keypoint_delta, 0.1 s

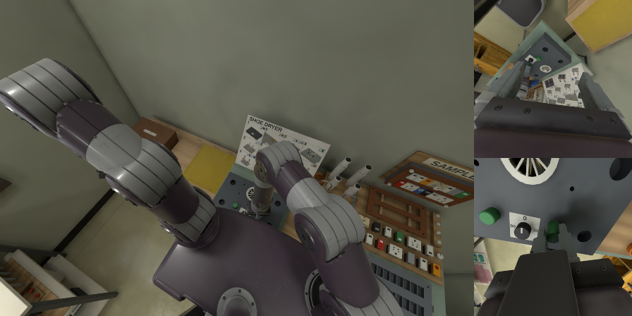R 91 879 237, 0 100 1, 100 0 -6, 22. L -294 618 308, 44 90 6, -14 1 99, 94. Base. Camera 970, 0 85 53, 100 0 0

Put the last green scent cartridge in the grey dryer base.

R500506500523499498478499501 L500500500
